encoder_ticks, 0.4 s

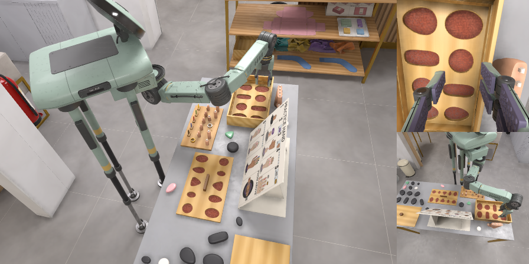R joints 57 105 -82 84 -75 99 -27, 769 -123 132, 0 1 -100, 84 -55 -1, 50. Torso joints 614. Base. Camera 77 -1115 1125, 19 63 -75, 91 -39 -10
2694,3247,1113,3005,1197,3175,1737,50,614,0,0,2048

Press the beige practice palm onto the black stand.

2631,3240,1079,2786,1156,3188,1587,50,614,0,0,2048
